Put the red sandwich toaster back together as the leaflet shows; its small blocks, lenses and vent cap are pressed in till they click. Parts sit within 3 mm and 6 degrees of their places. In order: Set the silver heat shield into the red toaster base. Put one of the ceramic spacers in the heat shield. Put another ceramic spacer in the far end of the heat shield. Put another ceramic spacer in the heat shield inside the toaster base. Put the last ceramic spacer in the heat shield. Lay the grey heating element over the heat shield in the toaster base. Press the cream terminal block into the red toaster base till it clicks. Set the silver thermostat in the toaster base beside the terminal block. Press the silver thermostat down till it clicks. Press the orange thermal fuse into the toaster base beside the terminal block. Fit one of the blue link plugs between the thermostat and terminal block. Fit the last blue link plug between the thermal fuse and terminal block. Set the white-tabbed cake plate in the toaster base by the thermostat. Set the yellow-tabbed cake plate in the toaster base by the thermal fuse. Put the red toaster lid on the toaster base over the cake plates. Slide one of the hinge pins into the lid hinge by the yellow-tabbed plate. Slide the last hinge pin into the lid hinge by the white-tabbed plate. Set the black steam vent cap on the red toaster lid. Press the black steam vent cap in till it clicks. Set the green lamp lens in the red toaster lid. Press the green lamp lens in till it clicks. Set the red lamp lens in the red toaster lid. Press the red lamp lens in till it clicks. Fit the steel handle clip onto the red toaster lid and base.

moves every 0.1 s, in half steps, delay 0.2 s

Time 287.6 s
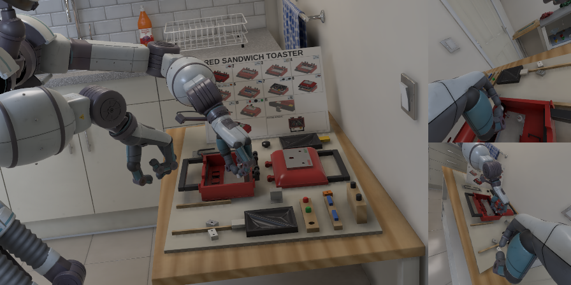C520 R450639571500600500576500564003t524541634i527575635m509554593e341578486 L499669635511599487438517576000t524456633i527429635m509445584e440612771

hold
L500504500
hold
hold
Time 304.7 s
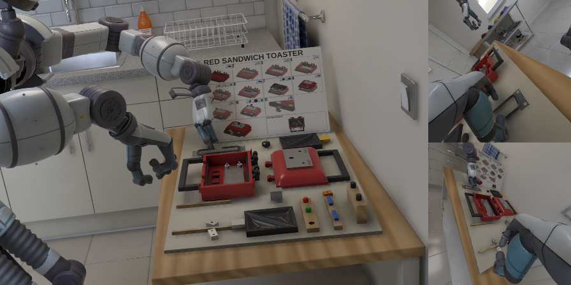C520 R450639571500600500576500564003t524541634i527575635m509554593e341578486 L477676717524597498499502600024t524473633i525411635m509446593e391593820

L500522500
L500514500
hold
hold
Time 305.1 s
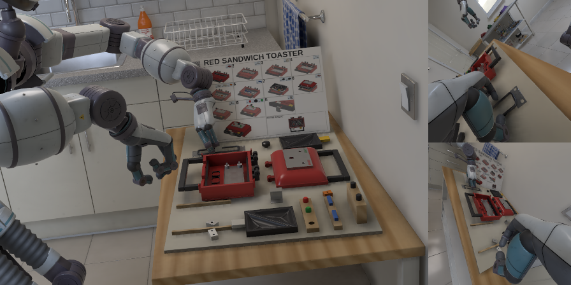C520 R450639571500600500576500564003t524541634i527575635m509554593e341578486 L478681717524597498499502600024t524473633i525411635m509446593e392595819

hold
Lt500496500i500503500
Lt500495500i501505500
Lt500497500
Lt500502500i500502500
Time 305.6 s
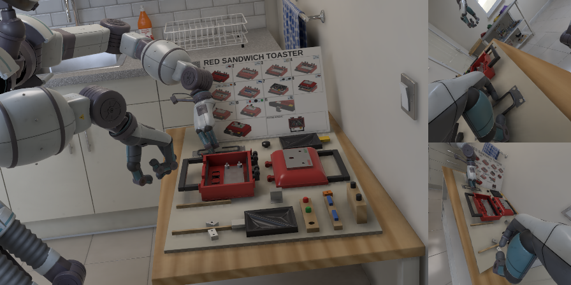C520 R450639571500600500576500564003t524541634i527575635m509554593e341578486 L478681717524597498499502600024t524473633i525411635m509446593e392595819

Lt500497498i500504498m500500499
Lt501492497i501508497m500500496
Lt501487496i502511495
Lm500500496
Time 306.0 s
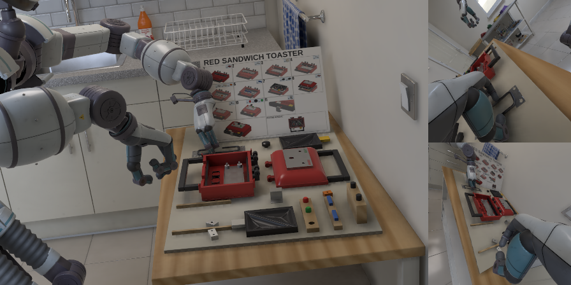C520 R450639571500600500576500564003t524541634i527575635m509554593e341578486 L478681717524597498499502600021t524472633i525414635m509446593e392595819

Lt501487496i502513495m500500496
L500498500m500500496
L500496500m500500496
L500494500
